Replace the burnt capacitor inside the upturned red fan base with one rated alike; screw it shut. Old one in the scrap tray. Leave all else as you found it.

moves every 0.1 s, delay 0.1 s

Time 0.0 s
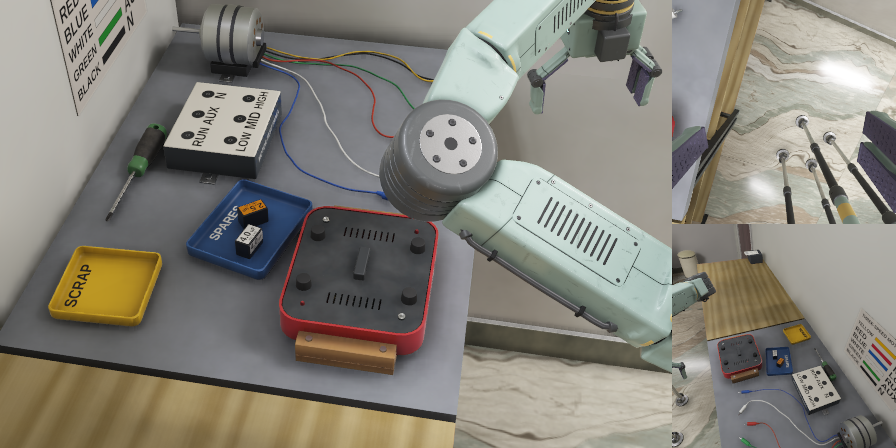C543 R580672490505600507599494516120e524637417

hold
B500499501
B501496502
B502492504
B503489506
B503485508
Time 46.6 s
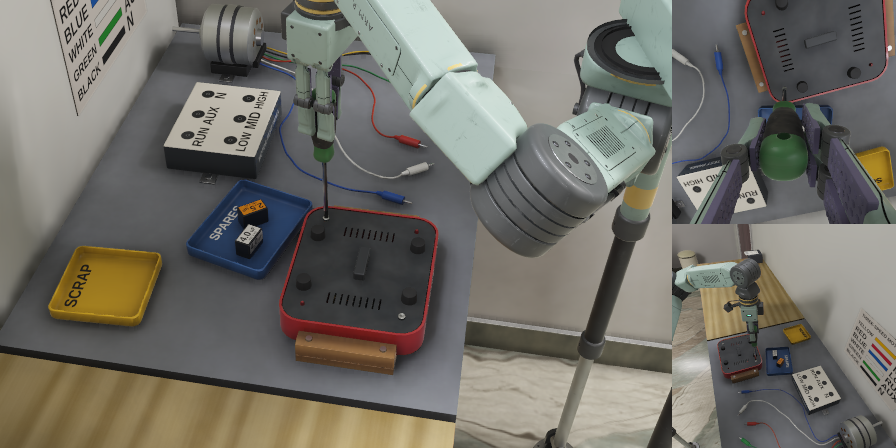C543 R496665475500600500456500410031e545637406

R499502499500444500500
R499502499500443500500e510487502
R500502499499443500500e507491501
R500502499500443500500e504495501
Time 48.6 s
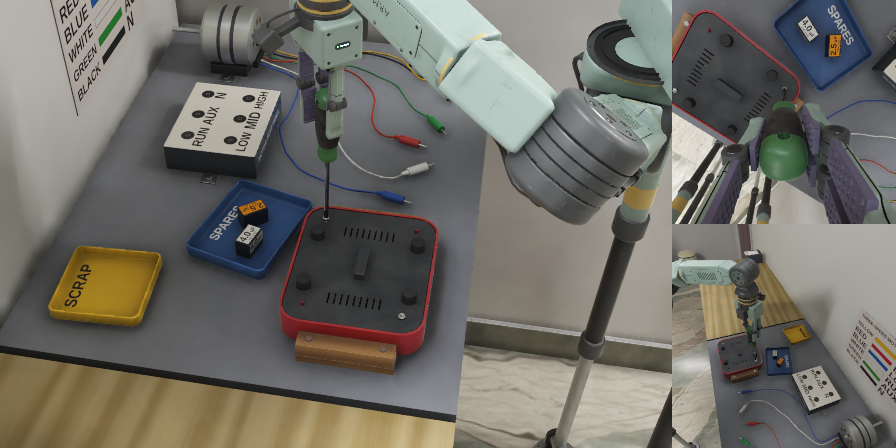C543 R497665474500600500445500584031e553628407

R500502501500466500500
Re499502500
hold
hold
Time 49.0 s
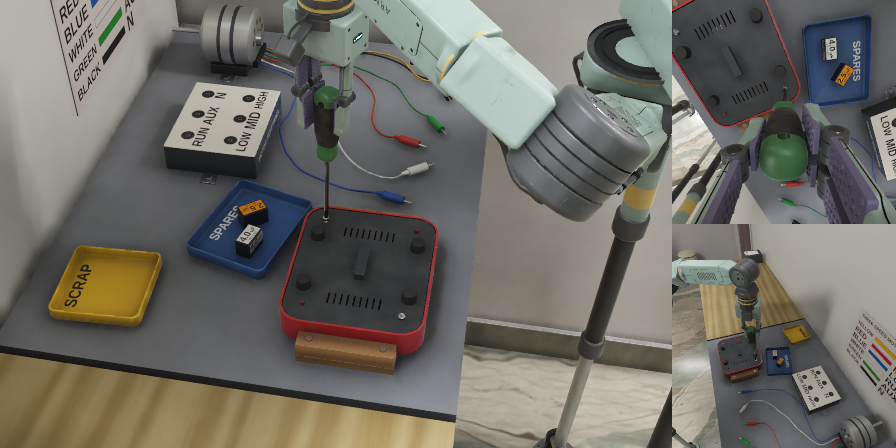C543 R497665475500600500417500556031e553627408

R500500500500502500500
R500498500500508500500
R500498500500526500500
R500498499500544500500
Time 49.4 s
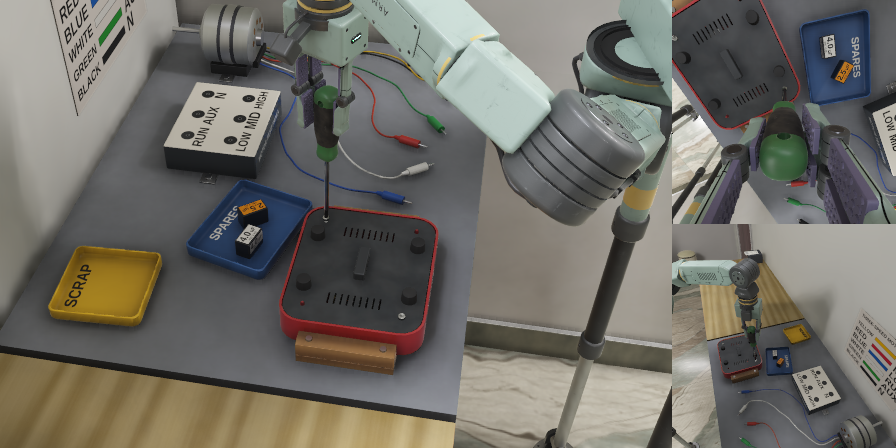C543 R497665475500600500423500564031e552628408

R500500499500553500500e486520496
R500500499500554500500e490514498
R500500499500555500500e496506499
R500500499500556500500e500501500
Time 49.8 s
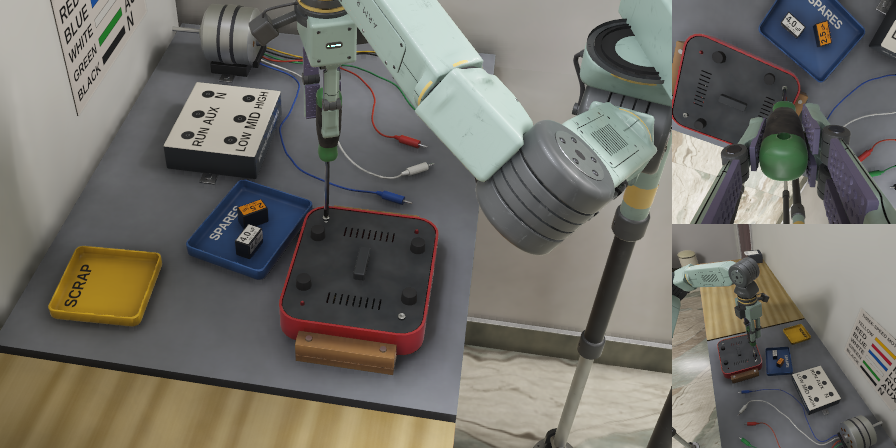C543 R497665474500600500488500599031e547636406

R499500500500555500500e501499500
R499500500500555500500e500500500
R499500500500556500500e502497500
R499500500500555500500e499501500
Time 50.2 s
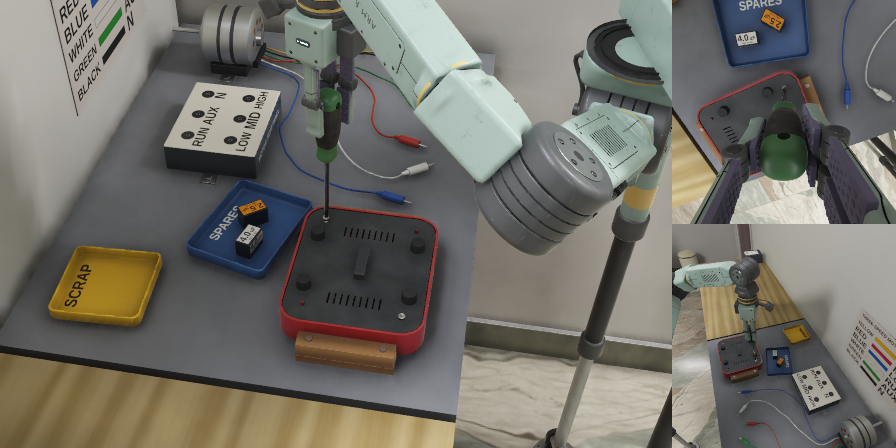C543 R496665474500600500563500577031e547636406

R500500500500556500500e498503500
R499500500500554500500e500500500
R499500500500556500500e502497500
R499500500500555500500e498502500
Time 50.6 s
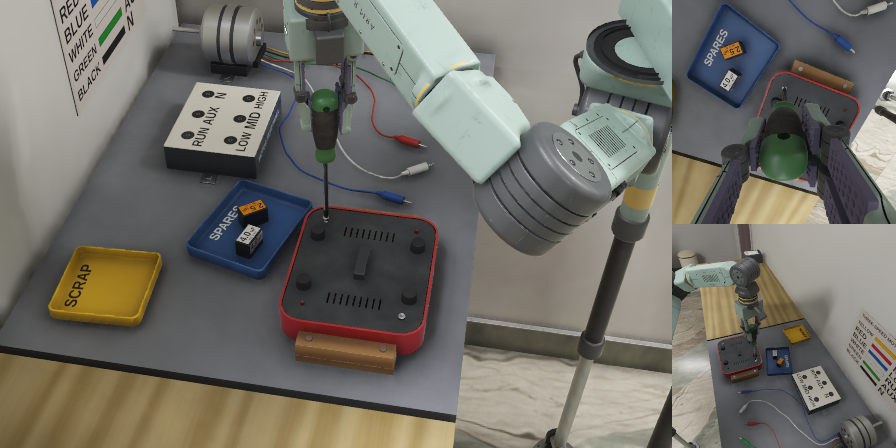C543 R496665474500600500600500508031e546636406

R500500501500556500500e499501500
R500500501500554500500e500498501
R500500501500556500500e500498501
R500500501500555500500e500500500
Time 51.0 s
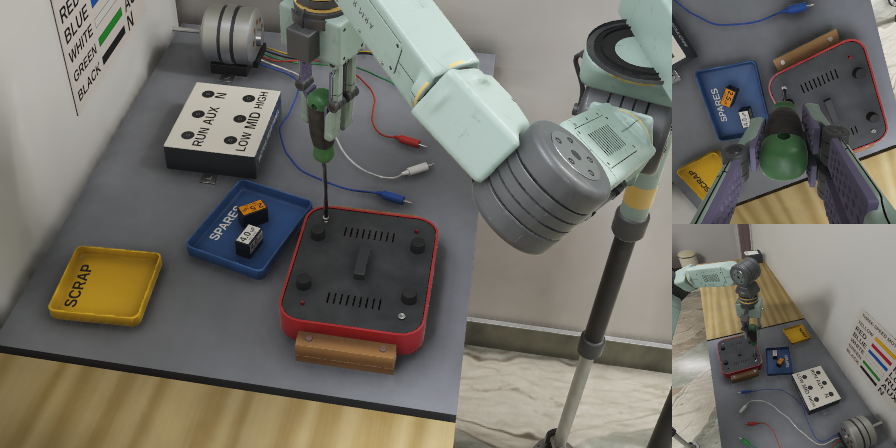C543 R496665474500600500575500434031e546636406

R500500500500555500500e500500500
R500499501500555500500e499501500
R500500501500555500500e499501500
R500500501500556500500e499501500
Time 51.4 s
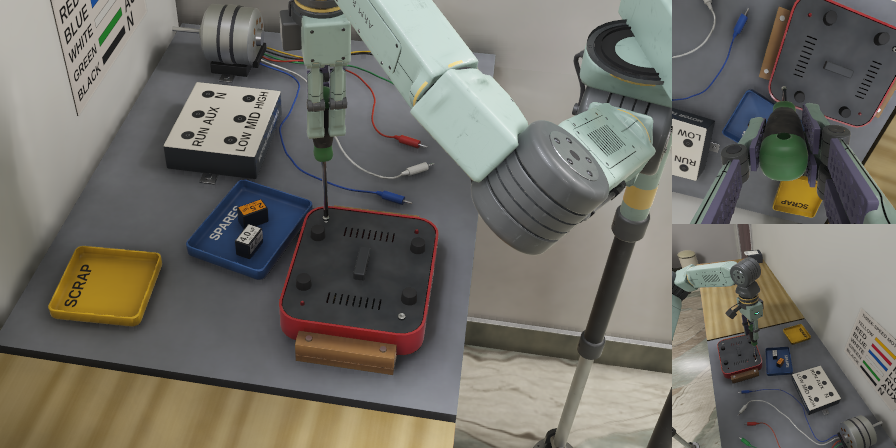C543 R496665475500600500503500400031e546636407

R501500500500555500500e497505499
R501500500500553500500
R500502501500532500500
R499504501500509500500
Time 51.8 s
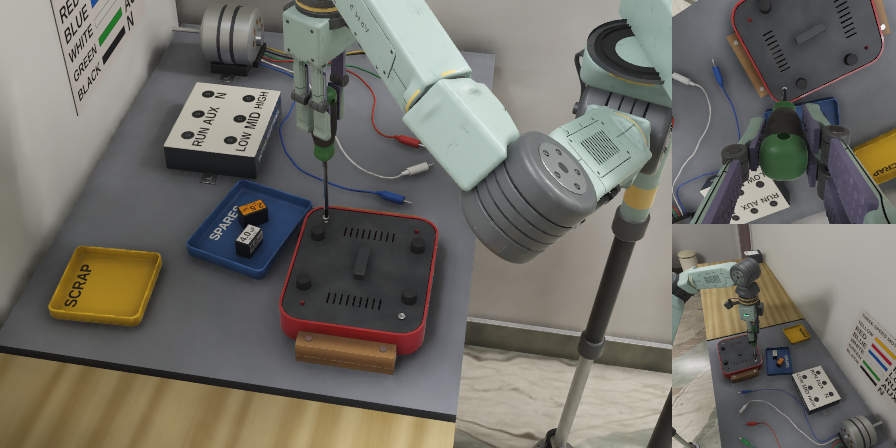C543 R496665475500600500434500425031e544639407

R500503500500479500500e509489499
R500502499500457500500
R499502499500445500500
R499502499500444500500
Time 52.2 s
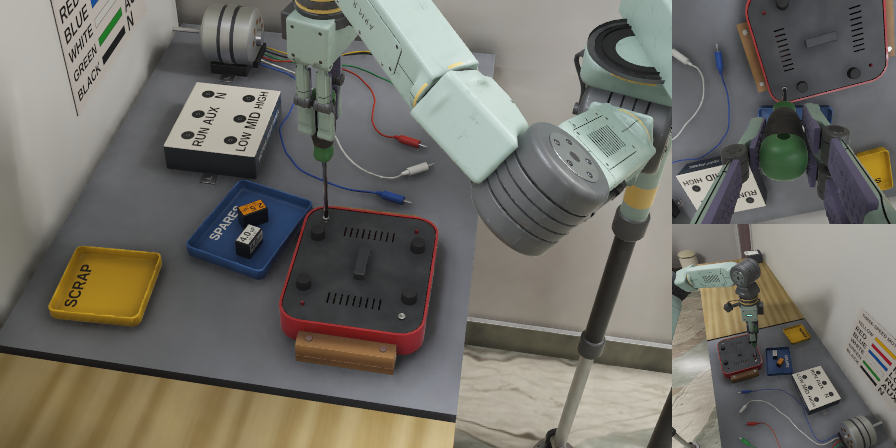C543 R496665475500600500465500406031e546636406

R499502499500442500500
R499502499500443500500e509488502
R499502499499442500500e501499500
R500502499500443500500e500501500
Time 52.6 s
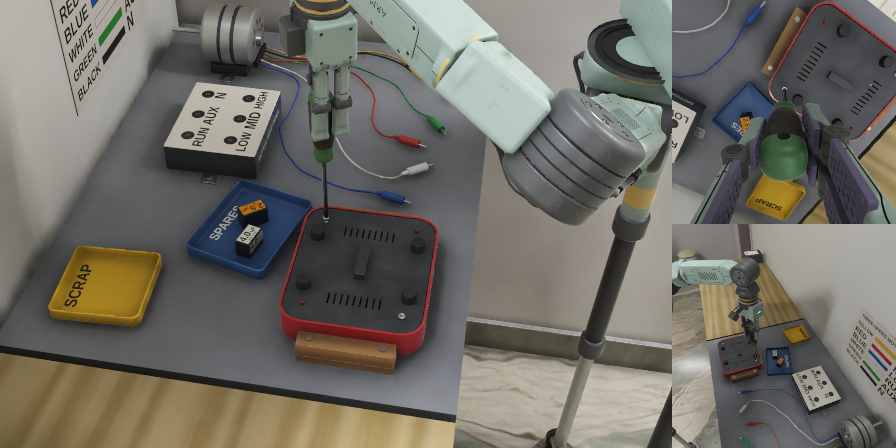C543 R496665475500600500544500410031e552628407

R500502499500442500500e502499500
R500502499500444500500e503497500
R500502499500444500500e504497500
R501502499500442500500e503498500
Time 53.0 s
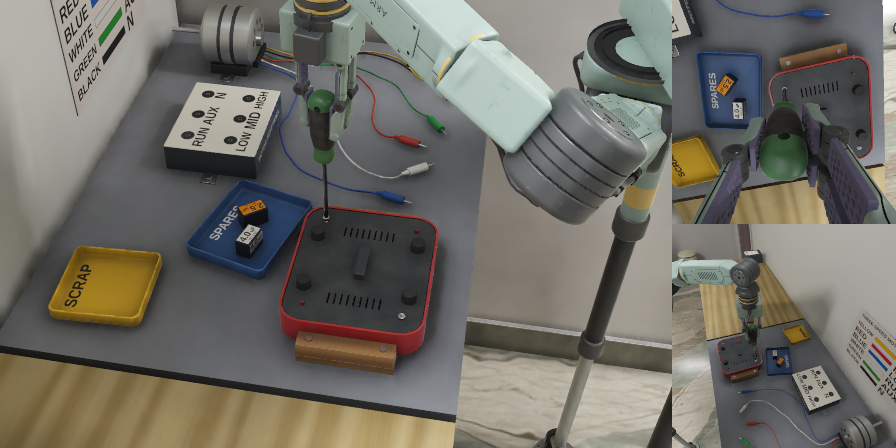C543 R496665474500600500596500471031e552628407

R501502500500443500500e500502499
R501502500500443499500e499502499
R500502500500444499500e501499500
R501502500500442499500e502498500
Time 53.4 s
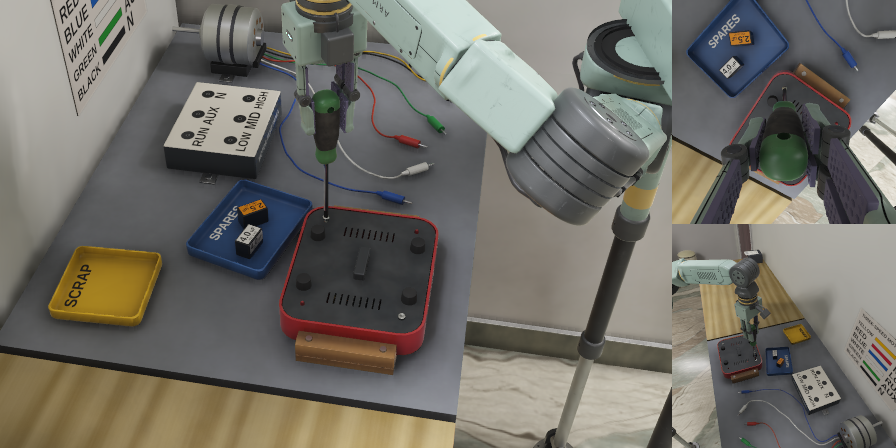C543 R496665474500600500592500540031e553628407

R501502500500442499500e500501500
R501502500500444499500e499503499
R501502501500444499500e500500500
R501502501500442499500e500498501
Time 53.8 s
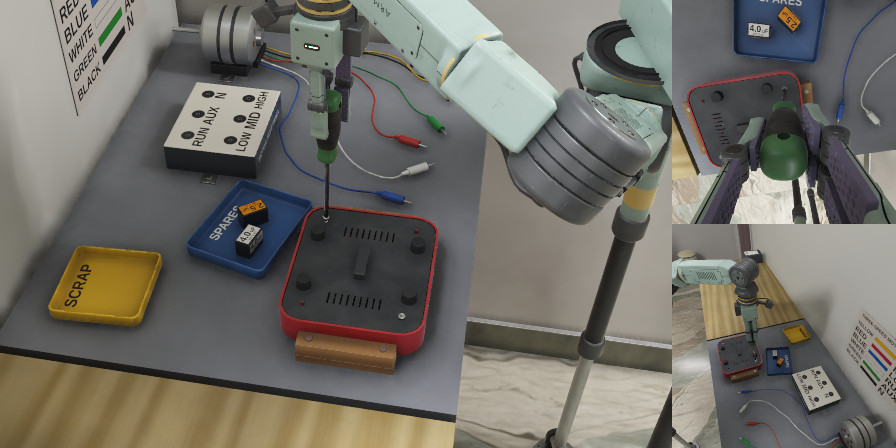C543 R497665474500600501523499597031e553627407

R500502501500443499500e499501500
R500502501500443499500e498502500
R500502501500444499500e500499501
R500502501500444500500e499500500
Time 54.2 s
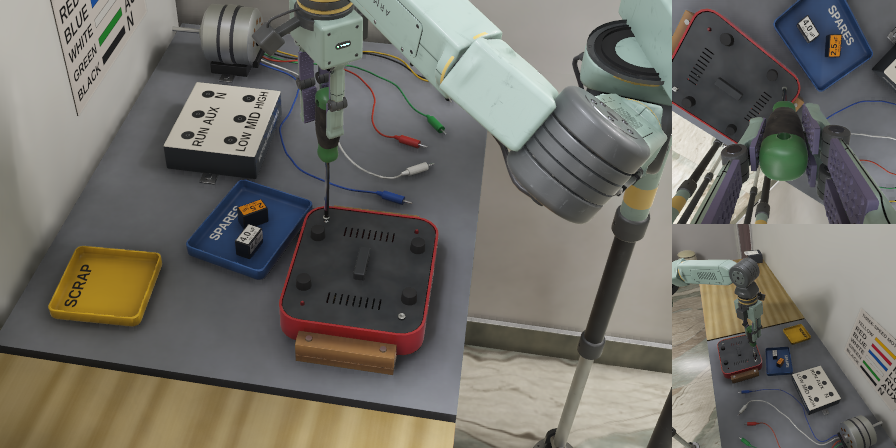C543 R497665474500600500445500584031e553627408

R500502501500443500500e499500500
R499502501500442499500e499499501
R499502501500442499500e501498501
R499502501500448500500e503495502
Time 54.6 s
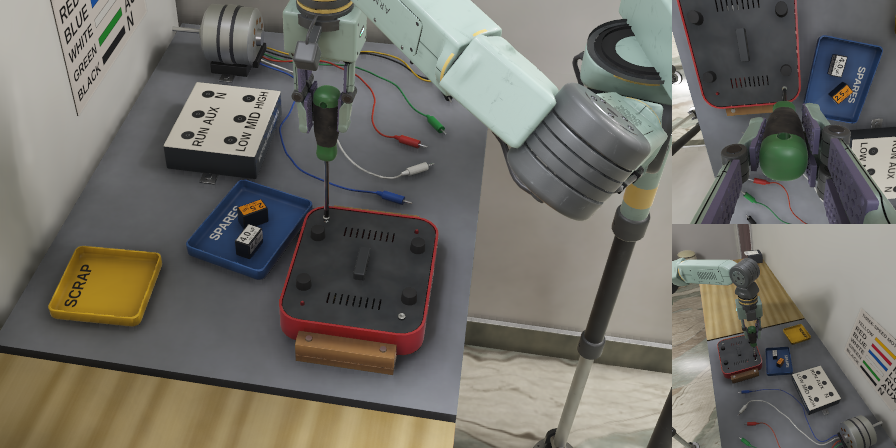C543 R497665475500600500401500517031e553627408

R499502500500466500500
hold
R500502500500496500500
hold
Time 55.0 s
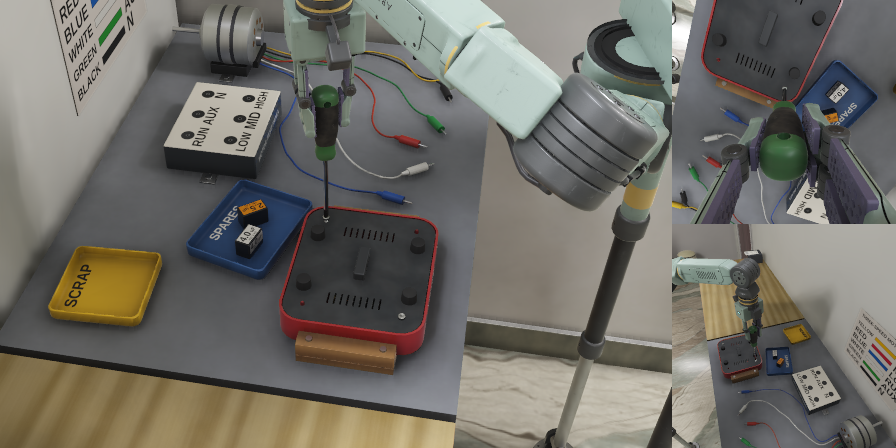C543 R496665475500600500402500478031e554625409

hold
R500500500500503500500
R500498500500505500500
R500493500500504500500
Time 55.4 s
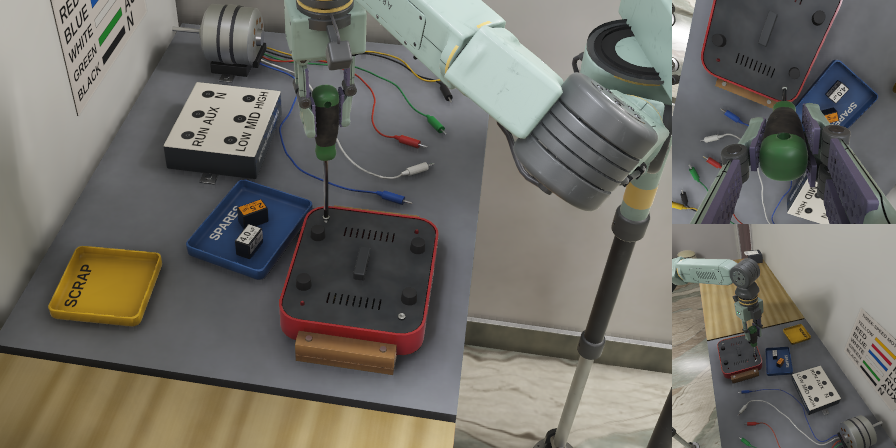C543 R497665475500600500402500480031e554624409

R500488499500504500500
R502484496500512500500
R504483493500523500500
R506487489500534500500e492520492
